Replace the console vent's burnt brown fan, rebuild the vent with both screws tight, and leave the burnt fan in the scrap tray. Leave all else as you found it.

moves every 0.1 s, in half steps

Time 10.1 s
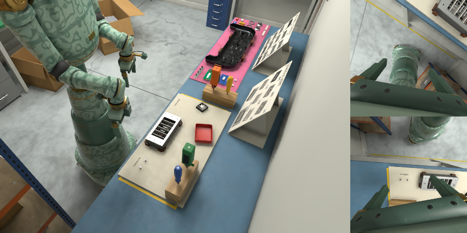C549 R444711420501600500518500598110e381664455 L440718505500600500482500402110e395665561

hold
Le508500508
Le523500519
Le531498522
L500498500
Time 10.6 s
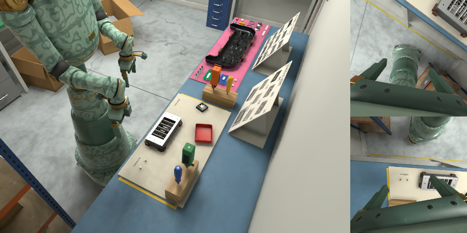C549 R444711420501600500518500598110e381664455 L440718505500600500482500402110e399665564

hold
hold
hold
Re493502486
Re484504471
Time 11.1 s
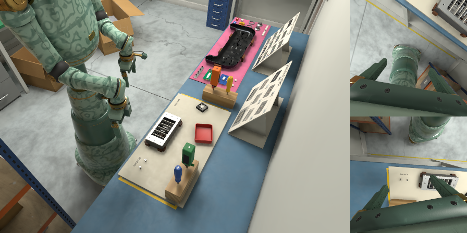C549 R444711420500600500518500598110e380664454 L440718505500600500482500402110e399664564

Re482502467
hold
hold
hold
hold
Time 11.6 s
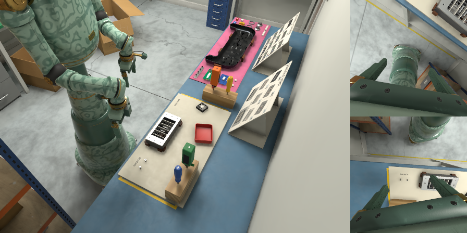C549 R444711420501600500518500598110e378664450 L440718505500600500482500402110e399664564

B502499497
B507497490
B513495483
B518493476
B523491470
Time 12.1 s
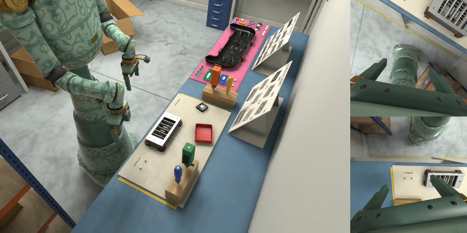C549 R444711412501600500524500597110e380664446 L445718497500600500476500403110e406664560

B526489465
B528488462
B530487460
B530487460
B528489462
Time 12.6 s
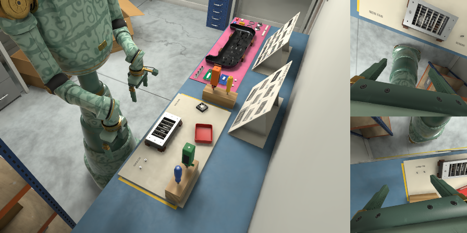C549 R443711392501600500538500593110e384664436 L456718476500600500462500407110e426664544

B526490465
B522491471
B517493477
B511495485
B506497492
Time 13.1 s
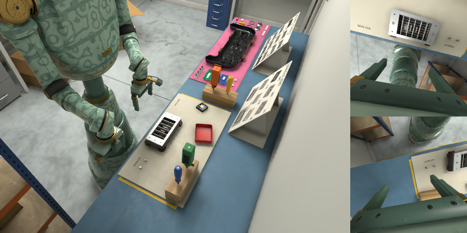C549 R440711380501600500546500589110e386664428 L461718463500600501454500411110e439664532

hold
hold
hold
hold
hold
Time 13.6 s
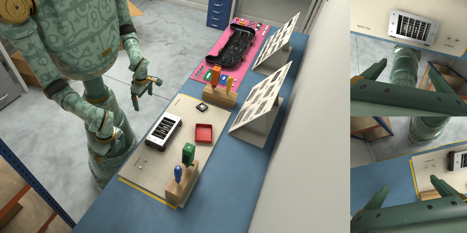C549 R440711380501600500546500589110e386664428 L461718463500600500454500411110e439664531

hold
hold
R516486501500484500470 L515492515
R536472502500466500500 L532486530
R556458503500460500500 L548480545
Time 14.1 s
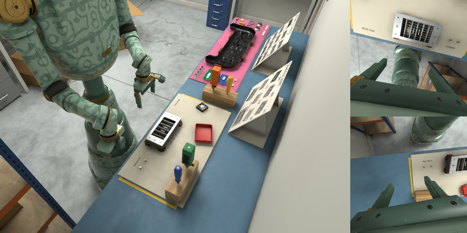C549 R445707381501600500531500595080e387664425 L465716467500600500454500411110e440664534

R568450504500460500500e535482444 L561474559
R572446504500460500500e541476442 L568472566
R574444504500460500500e549472445 L570470566
R574442504502462500500 L572470568
R572444504502462500500 L572470566
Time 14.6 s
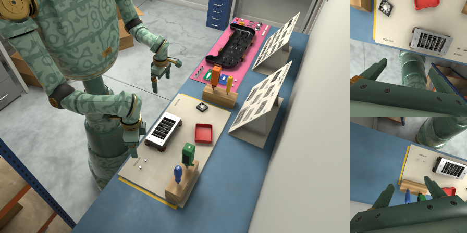C549 R465692382500600500493500600080e399657410 L484708485500600500454500411110e446664545

R574444504500460498500 L570470566
R574444504500460498500 L570470568
R572444504500462500500 L570470568
R572444504502462500500 L570470566
R574444504502462498500e565438484 L568472564
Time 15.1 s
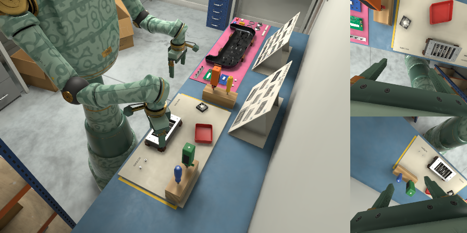C549 R486676383499600500457499590080e417643403 L503700504500600500454500411110e455660555

R574444504500460498500 L563472559
R574444504500460498500 L549478547
R574442504500460498500 L534484534
R572444502500462498500 L517492517
R570446502500462498500
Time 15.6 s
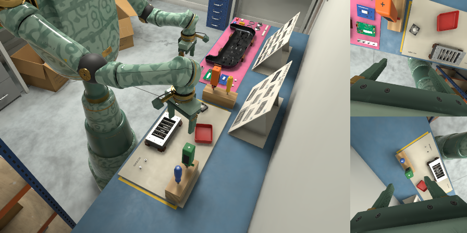C549 R506661384499600501427499568080e436622404 L513695513499600500454500411110e462656561

R558456503500462498500
R542466502498462498500
R522482503498476498500
hold
L498498500
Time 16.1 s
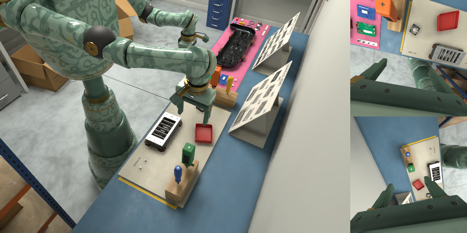C549 R513656385500600500414500550080e445601408 L513695513500600500454500411110e462656561

hold
hold
hold
R500502500 L500502500e504498508
R498510500e505510510 L500510500e515498521
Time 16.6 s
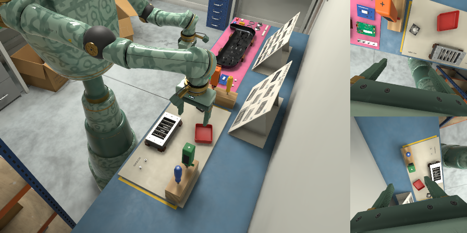C549 R514656384500600499414500551080e445601408 L513696513500600500454500411110e462655561

R500522500e505528512 L500522500e522504529
R500536502e503540510 L498534500e524514529
R500544502e502546508 L500544500e523518527
R498552502e502548508 L500552500e519520525
R498546500e502544506 L498546500e517522519
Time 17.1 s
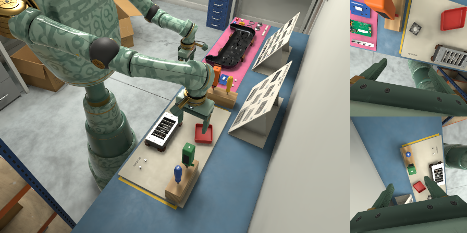C549 R514668385500600500414500551080e446612411 L513708513500600501454500411110e468659568

R500540500e502544504 L498538500e515524515
R500538500e502546506 L500536500e515526513
R498540500e502548506 L500540500e513528511
R500536500e502546506 L500538502e513526511
R500538500e504548506 L498540500e513528511
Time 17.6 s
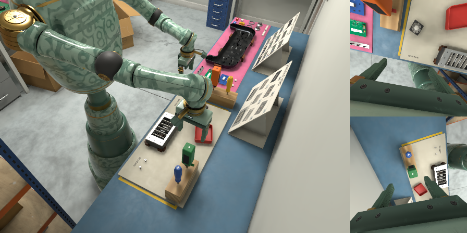C549 R514679385500600500414500551080e447625412 L513719513500600500454500411110e472666572

R498540502e504550508 L498540500e513528509
R498542502e504548508 L500540500e512528507
R498540500e504546506 L500538500e513526509
R500536500e504546506 L498534500e513526509
R500536500e504546508 L498536500e513526509
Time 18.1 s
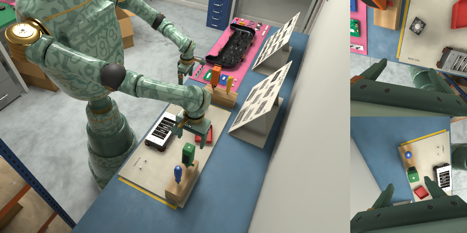C549 R514690385500600500414500551080e447638414 L513729513500600500455500411110e475673574

R498538500e504548508 L500538502e515526509
R498540500e507546510 L500540500e514524507
R500536500e507544512 L500536500e516522507
R498530500e507544512 L498530500e519520509
R498520502e509540512 L498522500e521514511
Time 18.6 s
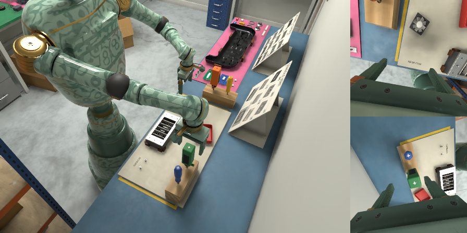C549 R514699385500600500414500551080e449651417 L513739513500600500454500411110e479680576

Re507518510 Le516500507
hold
R498498500
hold
hold
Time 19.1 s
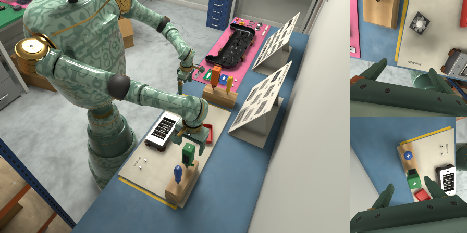C549 R514700385500600500414500551080e450653418 L513740513500600500454500411110e481680577

R499520512
R497538524500498500486
R497546528502496500500e491536513
R499550524e486536503
R497558518500496500500e488532499
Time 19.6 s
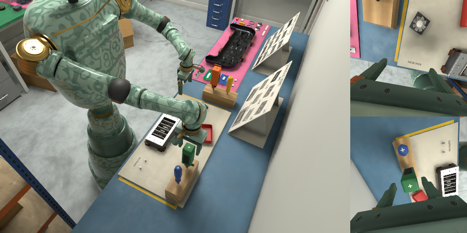C549 R513711390500600500413500549066e448660421 L513740513500600500454500411110e481680578

R497558512e490522499
R498558506500498500500e492512496
R500556502500498500500
R500542500500496498500 L500500500
R500526500
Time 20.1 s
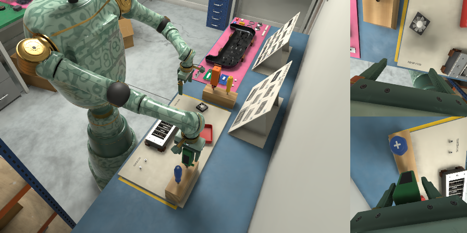C549 R513725392500600500411500546066e446663419 L513740513500600500454500411110e481680577

R498512500
R498504500500500500500
R500500500
R500498500500500500460
R500498500500500500460
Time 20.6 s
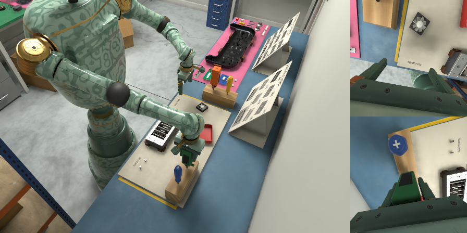C549 R513726392500600500411500546042e446663419 L513740513500600500454500411110e481680577

R498500500500500500460
R498500500502500500490
R498500500500500500490
R500500500500500500490
hold
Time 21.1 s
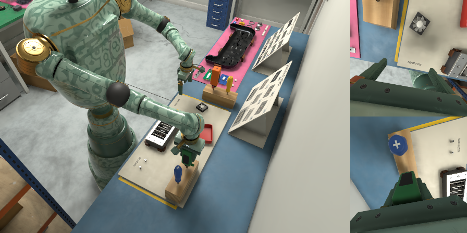C549 R513726391500600500411500546042e446663418 L513740513500600500454500411110e481680577

hold
hold
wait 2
R498494500
R498488500
R500478500
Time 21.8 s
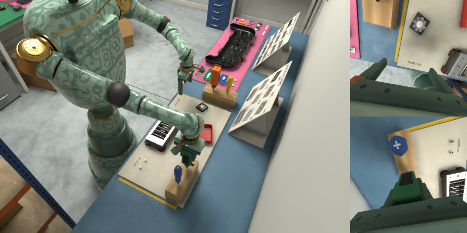C549 R513725391500600501411500546042e446664419 L513740513500600500454500411110e481680577

R500470502
R500454500
R500442500
R500434502e502496498
R498432506e500498494
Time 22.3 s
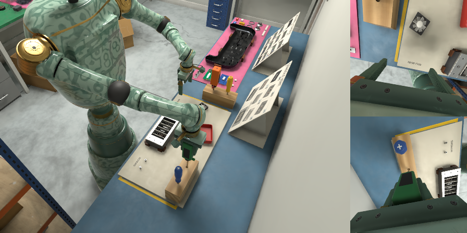C549 R513713392500600500411500546042e447663420 L513740513500600500454500411110e481680577

R492446528e494516506
R487464557e485536517
R482486581e477550515
R479496593e472550507
R477502597e472544497
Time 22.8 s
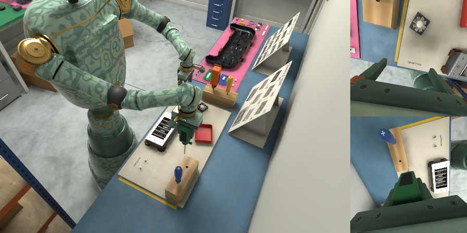C549 R510705407500600500411501546042e442673423 L513740513500600500454500411110e481680577

R477504597e475534489
R477504597e479524489
R475502597e485516491
R475502597e492510494
R475504597e496506504
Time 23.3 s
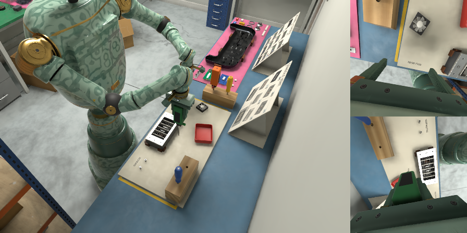C549 R504706434500600500411501546042e437679422 L513740513500600500454500411110e481680577

R477502597e501504514
R477500597e503500520
R477500597e503498526
R477502593e502500538
R480500581e502502538
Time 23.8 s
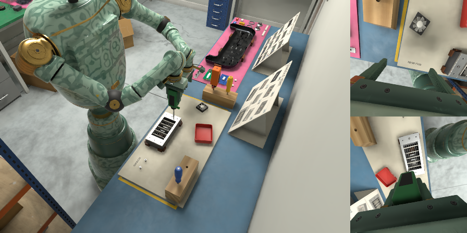C549 R497707460500600500411500546042e438680429 L513740513500600500454500411110e481680577

R485500563e503498528
R490500539e503496516
R495498520
R496496508
R498496502
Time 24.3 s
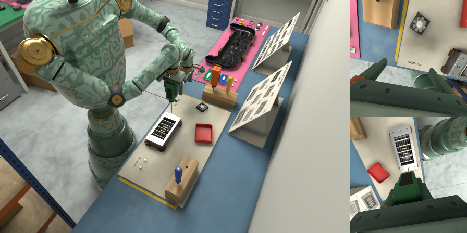C549 R495707470500600501411500546042e438680433 L513740513500600500454500411110e481680577

hold
hold
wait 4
Re504496492
Re505492486
R500508502
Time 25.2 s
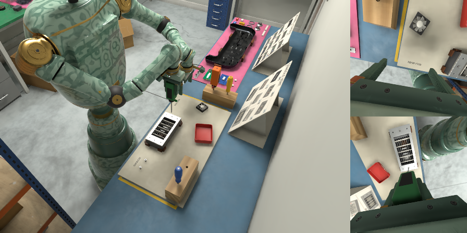C549 R495707470500600501411500546042e439679432 L513740513500600500454500411110e481680577

R502524506
R502528508e491512517
R502522504e492510508
R500516500
R498510500
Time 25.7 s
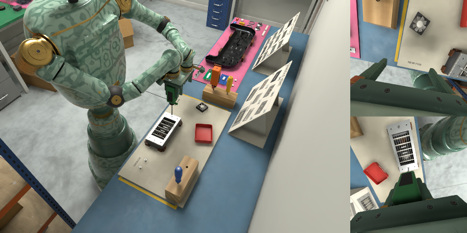C549 R496714471500600501411500546042e436682435 L513740513500600500454500411110e481680577

R498508500
R498508500
R500504500e500500496
R500502500e502498496
Re498500498
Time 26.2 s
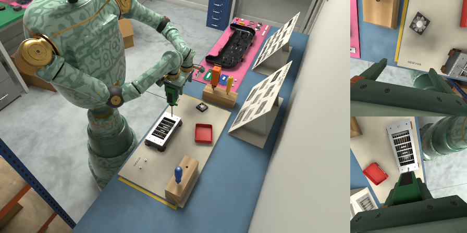C549 R496716471500600501411500546042e436682435 L513740513500600500454500411110e481680577

hold
hold
R498506500
R498510500
R500512500
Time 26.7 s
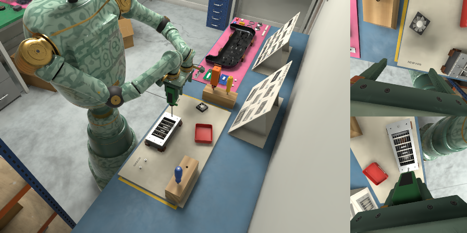C549 R496716471500600500411500546042e436682435 L513740513500600500454500411110e481680577

R500514500
hold
R500516498
hold
hold
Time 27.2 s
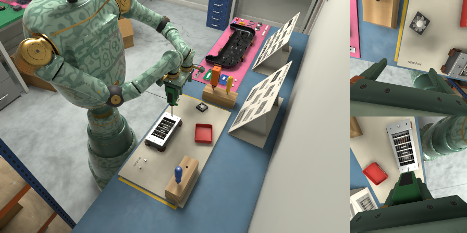C549 R496716471500600500411500546042e436682436 L513740513500600500454500411110e481680577

R498516498
R498514498
Re494508498
R500516500
hold
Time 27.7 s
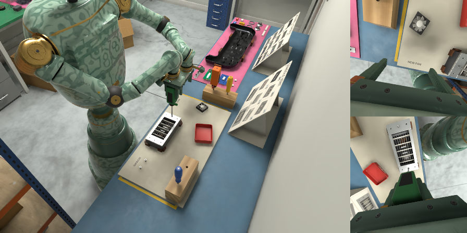C549 R496715471500600500411500546042e436682435 L513740513500600500454500411110e481680577

hold
R500516498
hold
R498516498
R498514498
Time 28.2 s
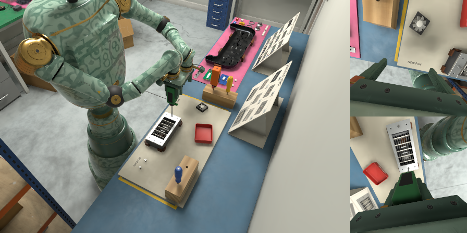C549 R496715471500600500411500546042e437681435 L513740513500600500454500411110e481680577

hold
R500516498
hold
hold
hold
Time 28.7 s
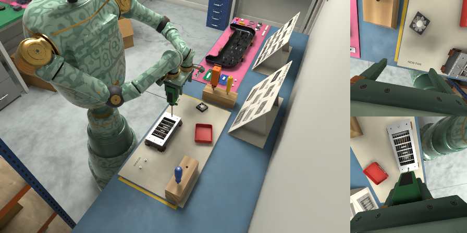C549 R496715471500600500411500546042e437681435 L513740513500600500454500411110e481680577

R498516498
R498514498
hold
hold
hold
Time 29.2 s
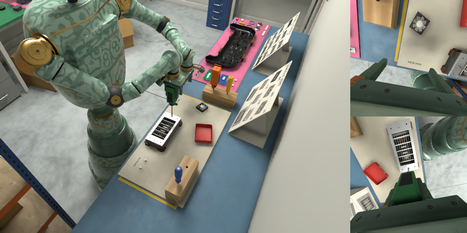C549 R496715471500600500411500546042e436682435 L513740513500600500454500411110e481680577

hold
R500516500
hold
hold
hold
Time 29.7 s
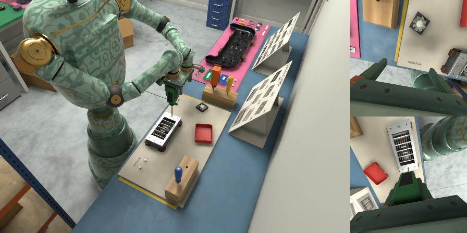C549 R496715471500600500411500546042e437681435 L513740513500600500454500411110e481680577

hold
R498506498
R498498498
R500486500
R498474498
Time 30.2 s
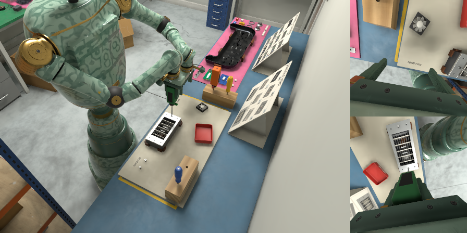C549 R496714471500600501411500546042e437681434 L513740513500600500454500411110e481680577

R489470483
R480476461
R469484440
R460492426
R456496418
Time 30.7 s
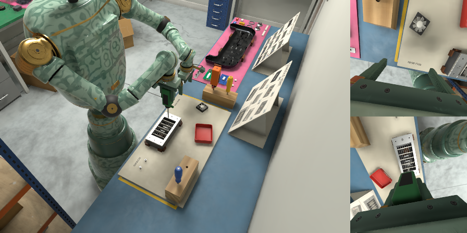C549 R490709459501600501411500546042e435682420 L513740513500600500454500411110e481680577

R453498416
R455498416e461502416
R458498420e460500422
R462498430e463500436
R469500444e467500452
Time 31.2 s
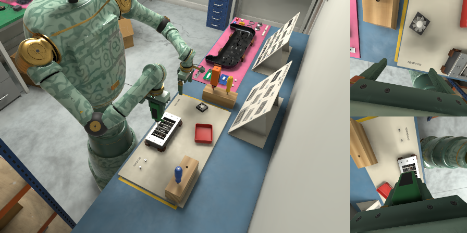C549 R479709438501600501411500546042e424684399 L513740513500600500454500411110e481680577

R480500463
R489500481
R496500492
R498500498498500500500
hold
